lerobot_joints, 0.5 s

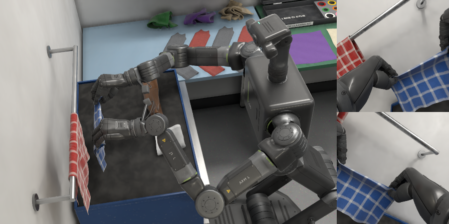R joints 77 30 -56 100 17 -66 60, 650 -91 1168, 66 17 -74, 74 1 67, 0, tips 14 36 124, 19 50 125, 4 47 125, -12 45 120, -27 49 109. L joints 67 21 -42 100 11 -71 49, 648 87 1167, 66 -15 -74, -75 -1 -67, 0, tips 14 -39 124, 22 -50 125, 4 -50 126, -12 -46 121, -28 -51 109. Torso joints 294. Base. Camera 464 1098 2286, -4 -70 -72, -99 13 -6
{"right_j1.pos": 76.6, "right_j2.pos": 30.0, "right_j3.pos": -56.2, "right_j4.pos": 100.1, "right_j5.pos": 17.3, "right_j6.pos": -65.7, "right_j7.pos": 60.1, "right_grip.pos": 0, "right_thumb_x.pos": 14.1, "right_thumb_y.pos": 36.1, "right_thumb_z.pos": 124.2, "right_index_x.pos": 19.1, "right_index_y.pos": 49.6, "right_index_z.pos": 125.2, "right_middle_x.pos": 3.6, "right_middle_y.pos": 47.1, "right_middle_z.pos": 125.3, "right_ring_x.pos": -12.3, "right_ring_y.pos": 45.2, "right_ring_z.pos": 120.2, "right_little_x.pos": -27.4, "right_little_y.pos": 49.3, "right_little_z.pos": 108.9, "left_j1.pos": 67.0, "left_j2.pos": 21.4, "left_j3.pos": -41.9, "left_j4.pos": 100.4, "left_j5.pos": 10.7, "left_j6.pos": -70.8, "left_j7.pos": 48.8, "left_grip.pos": 0, "left_thumb_x.pos": 13.9, "left_thumb_y.pos": -38.5, "left_thumb_z.pos": 124.0, "left_index_x.pos": 21.5, "left_index_y.pos": -49.8, "left_index_z.pos": 125.5, "left_middle_x.pos": 3.6, "left_middle_y.pos": -49.6, "left_middle_z.pos": 125.8, "left_ring_x.pos": -12.3, "left_ring_y.pos": -46.4, "left_ring_z.pos": 120.5, "left_little_x.pos": -27.7, "left_little_y.pos": -51.4, "left_little_z.pos": 108.7, "t1.pos": 294.3, "forward.pos": 0.0, "left.pos": 0.0, "turn_left.pos": 0.0}

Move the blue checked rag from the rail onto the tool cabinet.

{"right_j1.pos": 76.2, "right_j2.pos": 28.2, "right_j3.pos": -58.2, "right_j4.pos": 93.3, "right_j5.pos": 19.0, "right_j6.pos": -61.9, "right_j7.pos": 59.5, "right_grip.pos": 1, "right_thumb_x.pos": 17.1, "right_thumb_y.pos": 52.8, "right_thumb_z.pos": 118.2, "right_index_x.pos": 19.4, "right_index_y.pos": 37.6, "right_index_z.pos": 120.0, "right_middle_x.pos": 4.3, "right_middle_y.pos": 42.6, "right_middle_z.pos": 122.9, "right_ring_x.pos": -12.3, "right_ring_y.pos": 45.3, "right_ring_z.pos": 120.1, "right_little_x.pos": -27.4, "right_little_y.pos": 49.2, "right_little_z.pos": 108.8, "left_j1.pos": 66.3, "left_j2.pos": 20.3, "left_j3.pos": -42.5, "left_j4.pos": 93.8, "left_j5.pos": 12.4, "left_j6.pos": -67.2, "left_j7.pos": 47.6, "left_grip.pos": 0, "left_thumb_x.pos": 16.5, "left_thumb_y.pos": -55.1, "left_thumb_z.pos": 118.0, "left_index_x.pos": 20.0, "left_index_y.pos": -37.9, "left_index_z.pos": 120.5, "left_middle_x.pos": 4.2, "left_middle_y.pos": -44.0, "left_middle_z.pos": 122.9, "left_ring_x.pos": -12.2, "left_ring_y.pos": -47.0, "left_ring_z.pos": 120.5, "left_little_x.pos": -27.8, "left_little_y.pos": -51.4, "left_little_z.pos": 108.7, "t1.pos": 293.8, "forward.pos": -0.2, "left.pos": 0.0, "turn_left.pos": 0.0}
